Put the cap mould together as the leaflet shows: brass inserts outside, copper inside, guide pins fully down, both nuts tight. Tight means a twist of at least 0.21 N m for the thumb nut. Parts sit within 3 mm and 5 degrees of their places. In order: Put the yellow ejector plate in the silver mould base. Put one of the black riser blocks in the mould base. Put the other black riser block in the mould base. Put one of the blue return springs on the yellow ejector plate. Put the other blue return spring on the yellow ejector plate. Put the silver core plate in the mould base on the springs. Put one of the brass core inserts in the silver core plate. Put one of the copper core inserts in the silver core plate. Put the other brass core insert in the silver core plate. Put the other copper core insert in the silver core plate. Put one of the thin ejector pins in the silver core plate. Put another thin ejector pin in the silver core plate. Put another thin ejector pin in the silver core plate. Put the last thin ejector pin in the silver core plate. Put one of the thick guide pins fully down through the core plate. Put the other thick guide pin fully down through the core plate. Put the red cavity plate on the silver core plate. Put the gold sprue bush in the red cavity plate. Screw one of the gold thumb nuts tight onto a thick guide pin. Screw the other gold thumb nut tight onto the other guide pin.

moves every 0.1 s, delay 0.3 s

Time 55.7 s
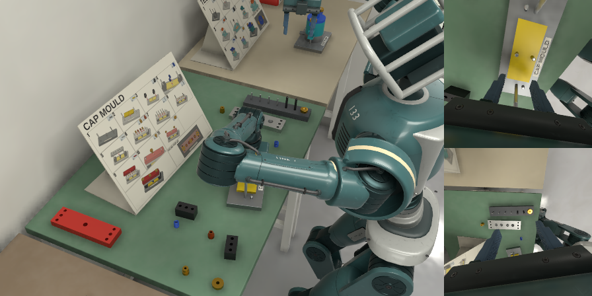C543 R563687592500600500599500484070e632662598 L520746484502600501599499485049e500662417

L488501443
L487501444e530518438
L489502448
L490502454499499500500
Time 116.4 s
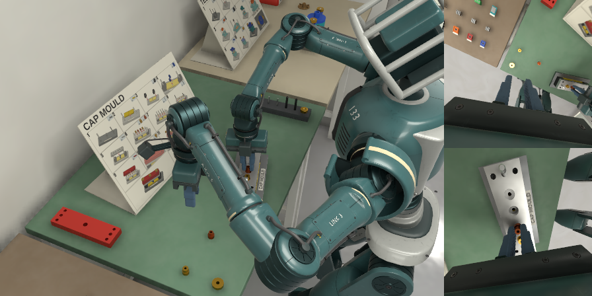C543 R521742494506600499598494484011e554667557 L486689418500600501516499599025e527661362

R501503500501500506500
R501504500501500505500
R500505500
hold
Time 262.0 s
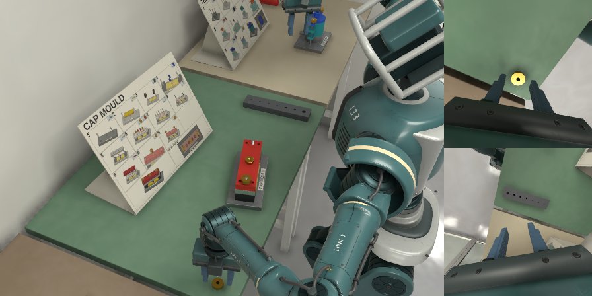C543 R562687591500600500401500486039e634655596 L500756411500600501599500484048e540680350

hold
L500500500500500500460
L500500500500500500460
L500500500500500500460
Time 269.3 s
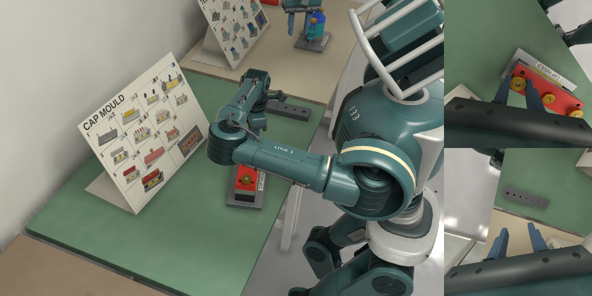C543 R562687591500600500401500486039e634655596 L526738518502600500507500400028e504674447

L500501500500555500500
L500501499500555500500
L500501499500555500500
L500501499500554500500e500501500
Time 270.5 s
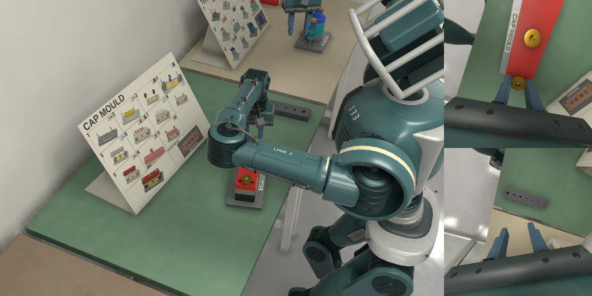C543 R562687592500600500401500486039e634655596 L526738518502600500401502512027e504676447

hold
L500500500500487500500
L500500500500465500500
L500500500500448500500e500495499
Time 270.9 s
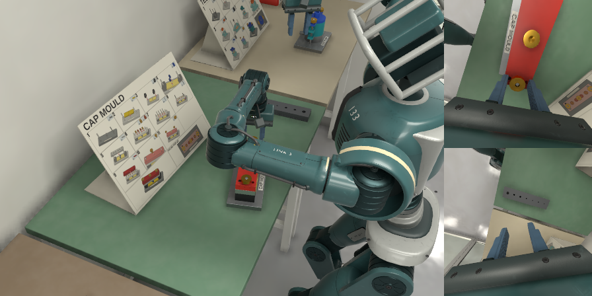C543 R562687592500600500401500486039e634655596 L526738518502600500401502512039e504676446

L500500500500442500500
L500500500500442500500
L501500500500442500500e500498500
L500500500499442500500
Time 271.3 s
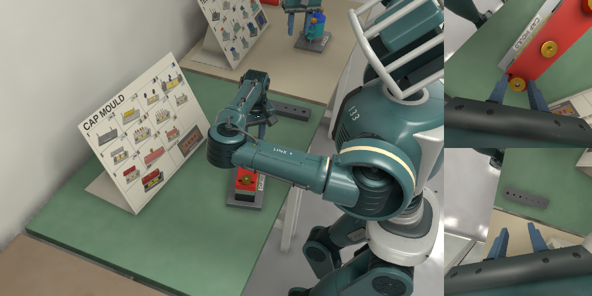C543 R562687592500600500401500486039e634655596 L526739518502600501408502461039e504676446

L500500501499442500500e501496502
L500501500500442499500
L500500500500442500500e501494501
L500500500500442500500
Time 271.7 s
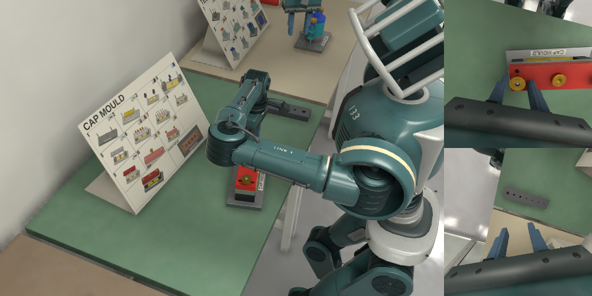C543 R562687592500600500401500486039e634654596 L526738518501600500468501405039e504674446

L500499500499442500500
L500500500500442499500e501495502
L500500500500441500500
L500500500499442500500
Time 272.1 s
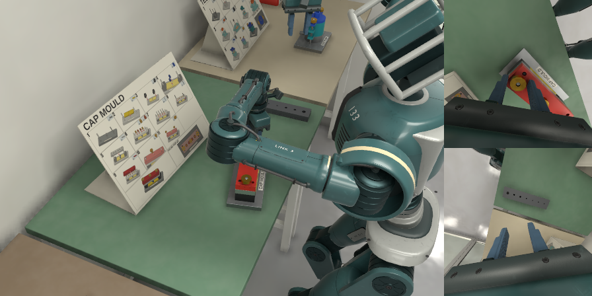C543 R562687592500600500401500486039e634655596 L526739518501600501548500412039e504673447

L500500500499441500500
L500500500500441500500e501495501
L500500500500441500500
L500499500500442500500
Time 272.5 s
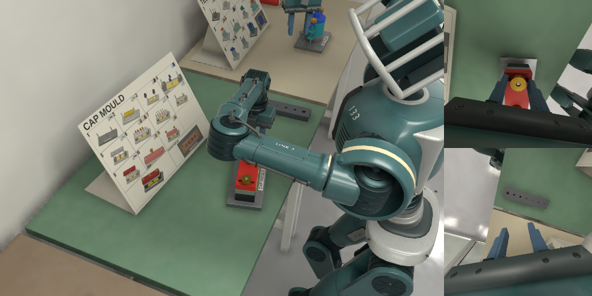C543 R562687592500600500401500486039e634654596 L526739518501600500597499476039e504671447

L500500500500443499500e501495501
L500500500500442499500
L500500500500441500500
L500500500499442500500e502493502
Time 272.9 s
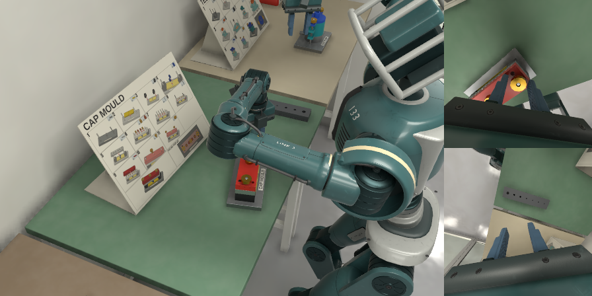C543 R562687592500600500401500486039e634655596 L526738518501600500583499556039e505670447

L501500500499442500500
L500500500500442500500
L500500500500442500500e502492501
L500500500500452500500
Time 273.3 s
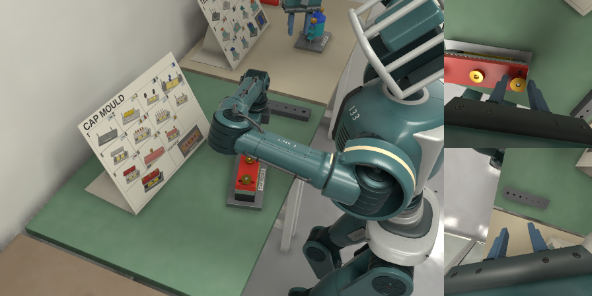C543 R562687592500600500401500486039e634655596 L526739518502600500513500599039e505667448

L500500500500470500500
L500500500500487500500
hold
hold
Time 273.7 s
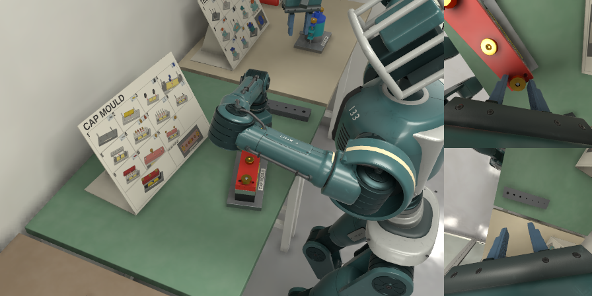C543 R562687592500600500401500486039e634655596 L526739518502600500443501582039e506664448

L500500500500500500500
L500500500500500500461
hold
hold
hold
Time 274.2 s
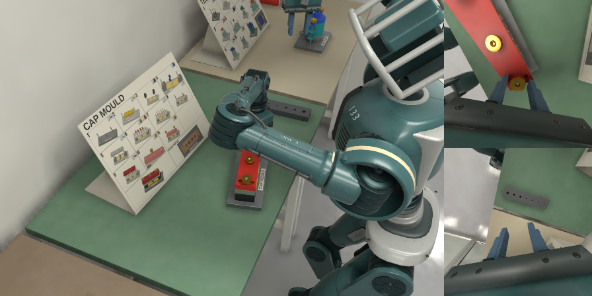C543 R562687592500600500401500486039e634655596 L526738518502600500438501578039e506664448

hold
hold
L500500500500512500500
L500500500500532500500
L500500500501548500500e498506498
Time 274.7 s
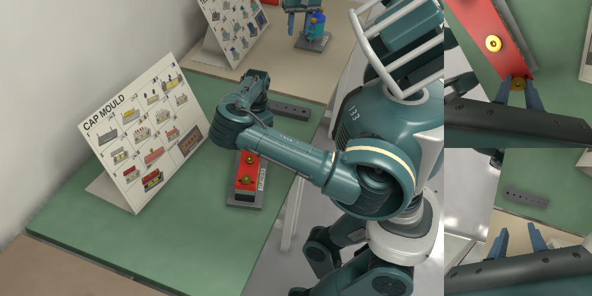C543 R562687592500600500401500486039e634655596 L526738518502600500438501578027e506664448

L500500500501554500500
L500500500500555500500
L500500500500555500500e499505500
L500500500501555500500
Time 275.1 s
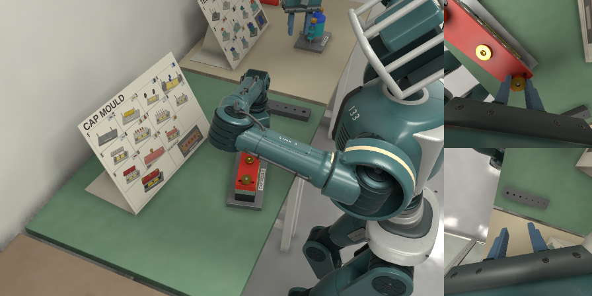C543 R562687592500600500401500486039e634655596 L526739518502600500472500596027e505665448

L500500500501554500500
L500500500501555500500e499504499
L500500500501555500500
L499500500501555500500
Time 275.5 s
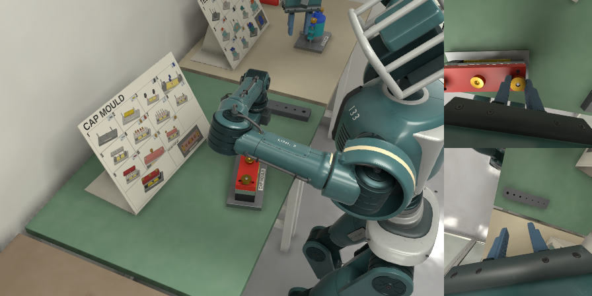C543 R562687592500600500401500486039e634654596 L526739518502600500548500587027e505668448

L499500500501555500500
L499500500500555500500e499503498
L499500500500554500500
L499500500501554500500
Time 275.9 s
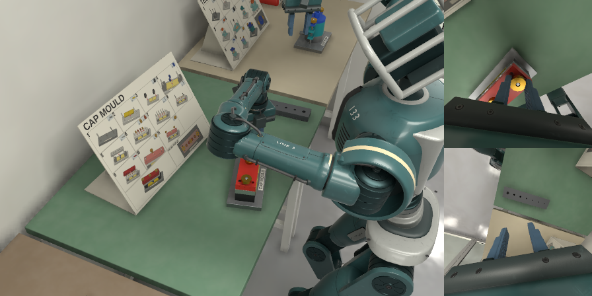C543 R562687592500600500401500486039e634655596 L526739518501600500596499527027e505670447

L499500500501554500500e499502498
L499500500500555500500
L499501500500555500500
L499501500501554500500
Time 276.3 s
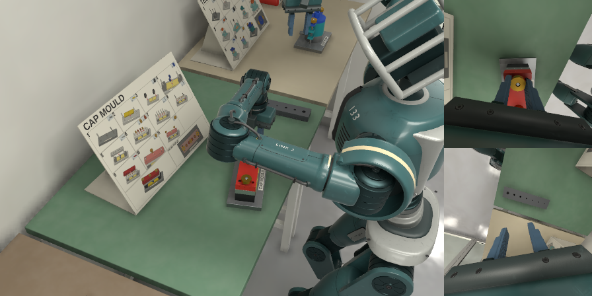C543 R562687592500600500401500486039e634655596 L526739518501600500587499451027e504672447

L499501500501555500500e499501497
L499501500501555500500
L499501500501555500500
L499501500501555500500
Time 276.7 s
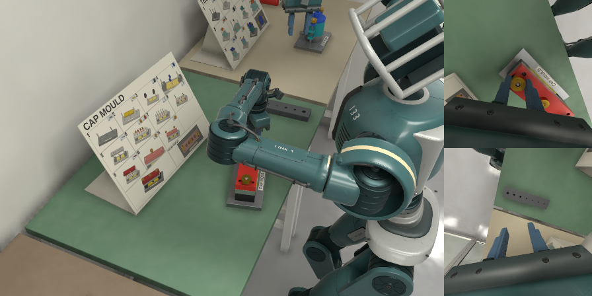C543 R562687592500600500401500486039e634654596 L526739518501600500528500404027e504674447

L499501500501555500500e499503498
L499501500501554500500
L499501500501554500500
L499501500501555500500e499501497
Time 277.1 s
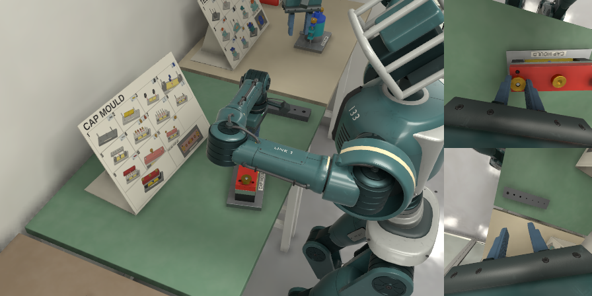C543 R562687592500600500401500486039e634655596 L526739518502600500451501413027e504675447

L499501500501555500500
L499501500501544500500
L499501500501522499500
hold
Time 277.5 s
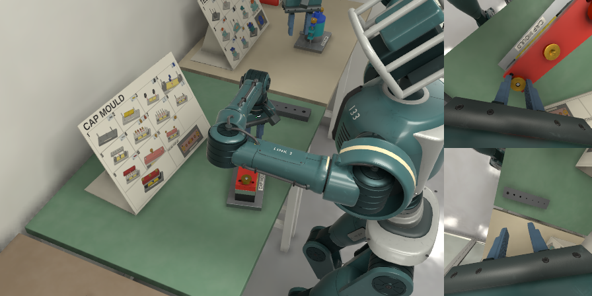C543 R562687592500600500401500486039e634654596 L526739518502600500404502472027e504676447

hold
L499501500500500500512
hold
hold
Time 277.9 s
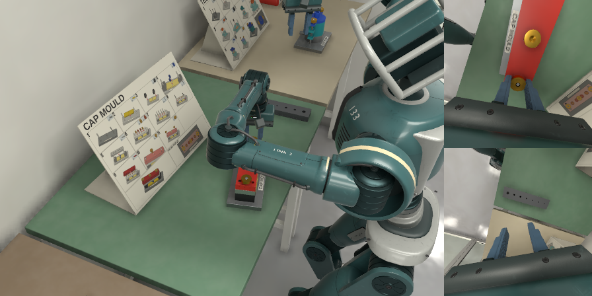C543 R563687592500600500401500486039e634655596 L526739518502600501401502512027e504676446

L501500500
L501500500500496500500
L501500500500477500500
L500500500500456500500e500495499
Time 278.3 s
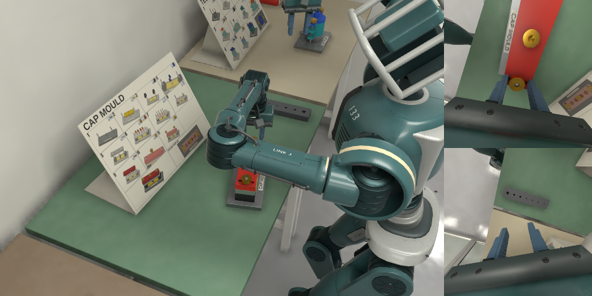C543 R562687592500600500401500486039e634655596 L526739518502600501401502512039e504676446

L500500500500444499500
L500499500500442500500
L501500500499441500500e501497502
L500500500499442500500
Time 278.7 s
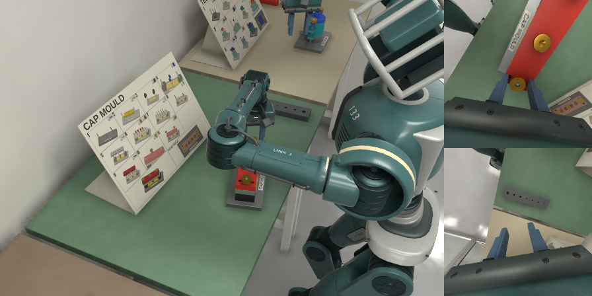C543 R562687592500600500401500486039e634655596 L526739518502600501402502481039e504676446

L500500500500442500500
L500500500500441500500e500495499
L500500500500442499500
L500500500499442500500
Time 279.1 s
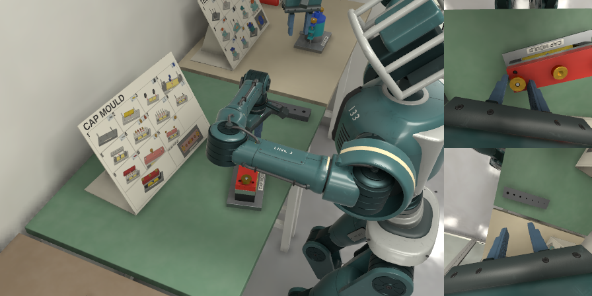C543 R562687592500600500401500486039e634655596 L526739518501600500448501414039e504675447

L500500500499442500500e501497502
L500500500500442500500
L500500500500442500500e501494501
L500500500500441500500
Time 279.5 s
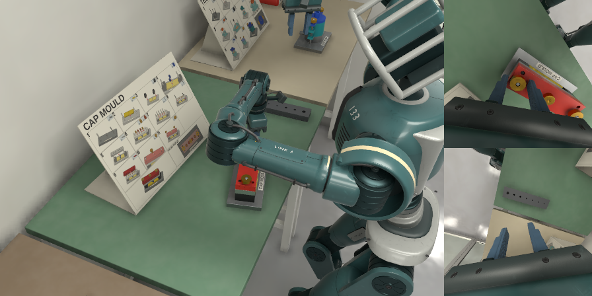C543 R562687592500600500401500486039e634655596 L526739518501600500529500404039e504674447

L500500500500442500500
L500500500500442499500e501496502
L500500500499442499500
L500499500499442500500
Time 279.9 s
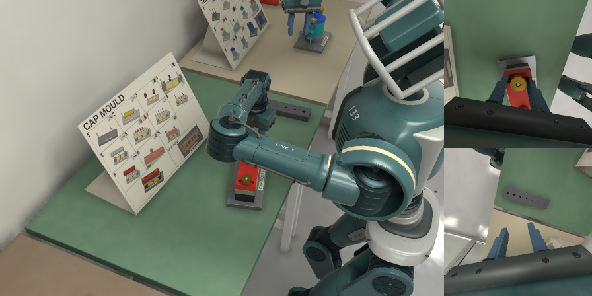C543 R562687592500600500401500486039e634655596 L526739518501600500590499457039e504672447

L500500500500442500500e501495501
L500500500500442500500
L500500500500441499500
L500500500500442500500e501494500
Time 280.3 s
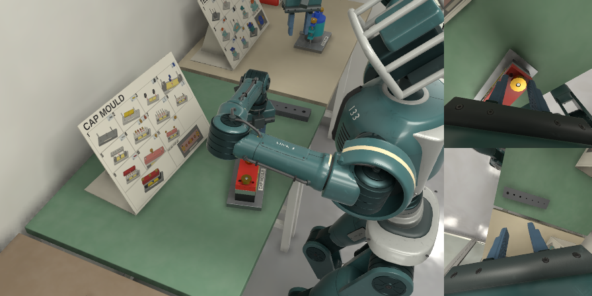C543 R562687592500600500401500486039e634654596 L526739518501600500592499538039e505670447

L500500500500442500500
L501500500499442500500e502492501
L500500500499441499500
L500500500500445500500
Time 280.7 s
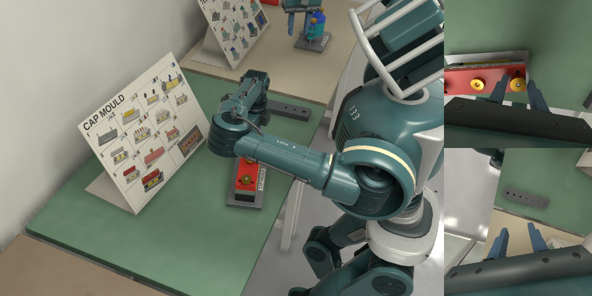C543 R562687592500600500401500486039e634655596 L526739518502600500534499594039e505668447

L500500500500461500500e501494500
L500500500500478500500
hold
L500500500500498500500
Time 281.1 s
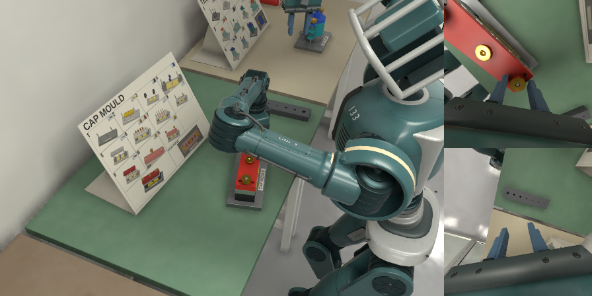C543 R562687592500600500401500486039e634655596 L526739518502600500455501589039e505666448

hold
L500500500500500500461
hold
hold
hold
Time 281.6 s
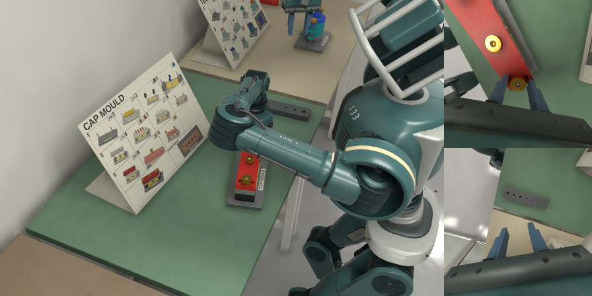C543 R562687592500600500401500486039e634654596 L526739518502600500438501578039e506664448

hold
hold
L500500500500512500500
L500500500500533500500
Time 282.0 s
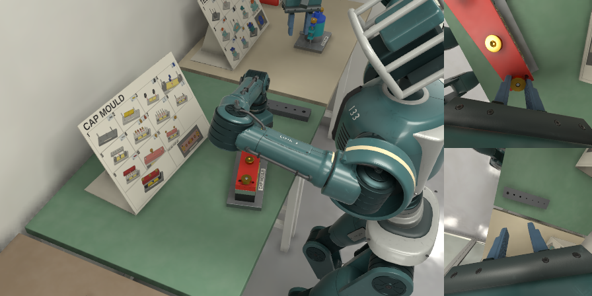C543 R562687592500600500401500486039e634654596 L526739518502600500438501578027e506664448

L500500500501549500500
L500500500501554500500e499504499
L500500500501554500500
L500500500501555500500
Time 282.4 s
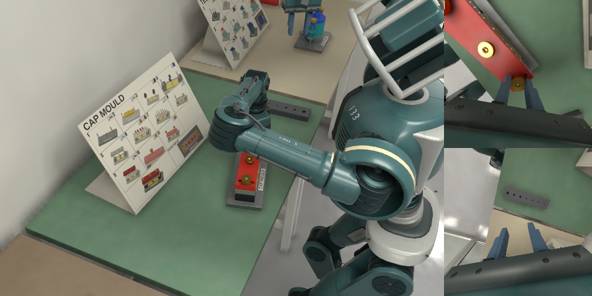C543 R562687592500600500401500486039e634655596 L526739518502600500464501593027e505666448

L500500500501555500500
L500500500501555500500e499504499
L500500500501555500500
L500500500501555500500
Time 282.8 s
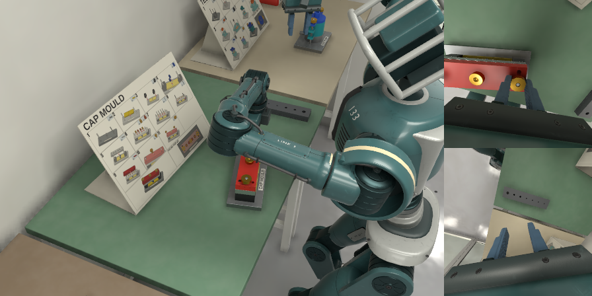C543 R562687592500600500401500486039e634655596 L526739518502600499540500592027e505668448

L500500500501555500500e499504499
L499500500501555500500
L499500500501555500500
L499500500501555500500
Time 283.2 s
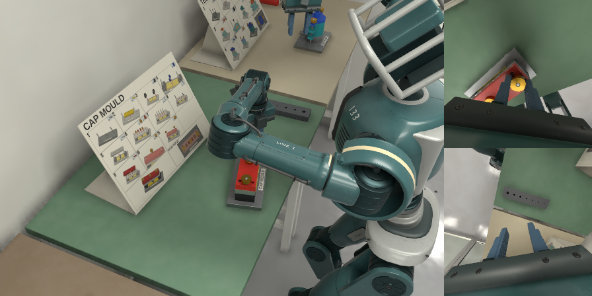C543 R562687592500600500401500486039e634655596 L526739518501600499593499537027e505670448

L499499500501555500500e499502498
L499499500501555500500
L499499500501554500500
L499499500501554500500e499503498
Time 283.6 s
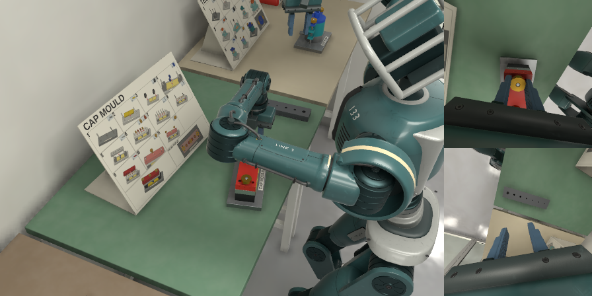C543 R562687592500600500401500486039e634655596 L526739518501600500592499460027e504672447

L499499500501555500500
L499499500501555500500
L499499500501555500500e500501500
L499499500501555500500
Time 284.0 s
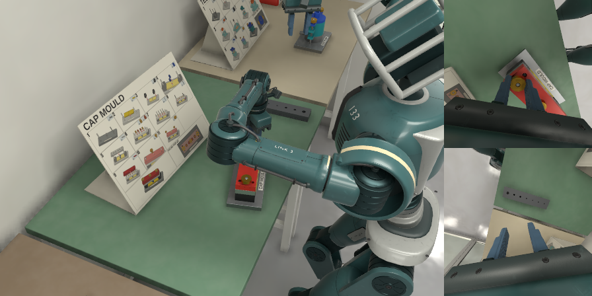C543 R562687592500600500401500486039e634655596 L526739518501600500537500407027e504674447

L499499500501555500500
L499499500501554500500e499502498
L499499500501555500500
L499499500501554500500
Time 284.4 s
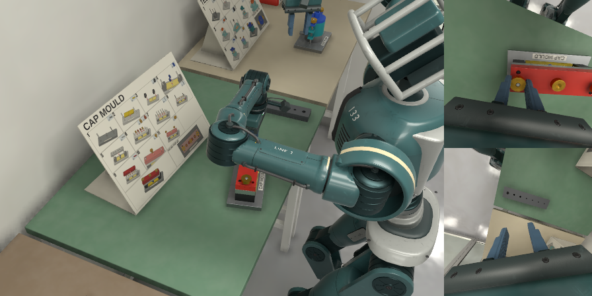C543 R562687592500600500401500486039e634655596 L526739518502600500460501408027e504675447

L499499500502555500500e499502498
L499499500502555499500
L499499500501544499500
L499499500500522500500
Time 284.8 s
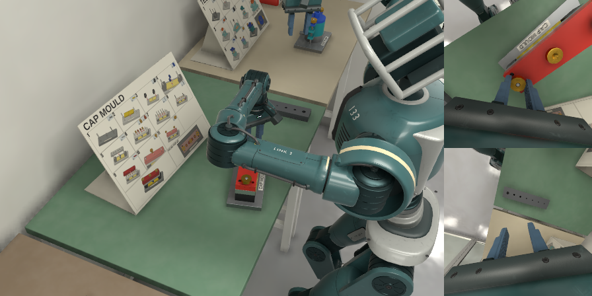C543 R562687592500600500401500486039e634655596 L526739518501600500407501463027e504676447

hold
hold
L499499500500500500512
hold
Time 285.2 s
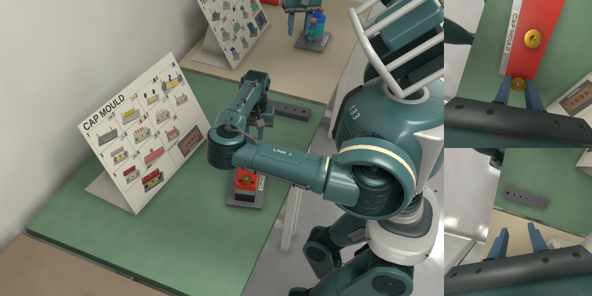C543 R562687592500600500401500486039e635654596 L526739518502600501401502512027e504677446

hold
hold
L501500500500496500500
L501500500500477500500e500495499
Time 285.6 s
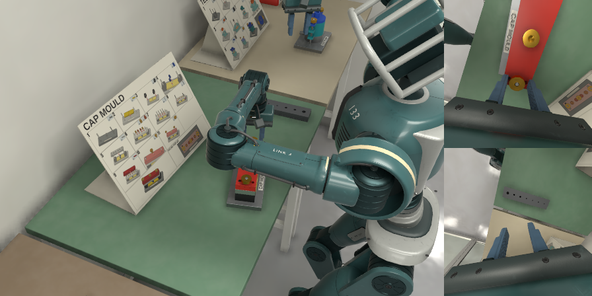C543 R562687592500600500401500486039e634654596 L526739518502600501401502512039e503677446

L501500500500456500500
L500500500500444500500
L500500500500442499500e500499500
L500500500499442499500
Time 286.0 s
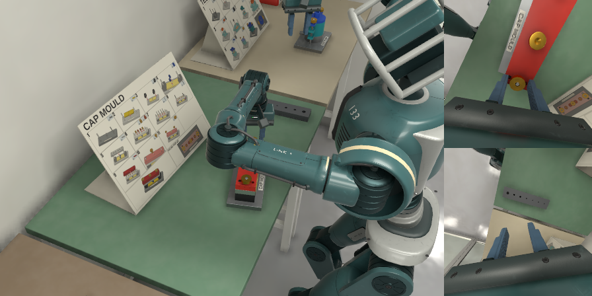C543 R562687592500600500401500486039e634654596 L526739518502600501400502490039e504676446

L500500500499442500500e501496502
L500500500500441500500
L500500500500441500500e500496499
L500500500499442500500
